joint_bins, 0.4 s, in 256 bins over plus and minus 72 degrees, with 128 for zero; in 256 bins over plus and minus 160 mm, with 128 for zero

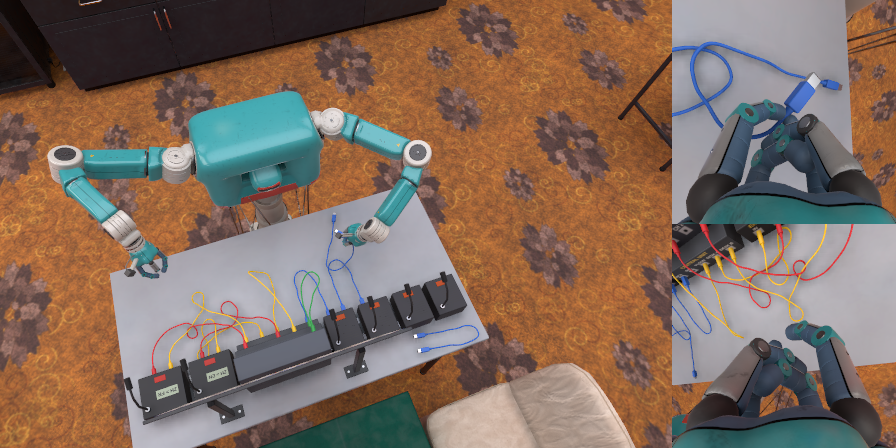R joints 87 118 -78 130 -71 63 6, 358 -411 291, 38 18 -91, -83 -38 -42, 0, tips 0 18 95, 11 0 123, 0 -16 67, -12 0 123. L joints 71 65 -83 106 -62 73 -97, 349 227 100, -41 -31 -86, -68 -52 52, 0, tips 0 -18 95, 7 0 121, 0 16 67, -8 0 121. Torso joints 500. Base. Camera 1049 -81 1659, -44 16 -88, 33 94 1

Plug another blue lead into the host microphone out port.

128 128 128 128 128 128 128 0 128 128 128 128 128 128 128 128 128 128 128 128 124 144 125 136 126 97 171 0 128 128 128 128 128 128 128 128 128 128 128 128 128 128 128 128
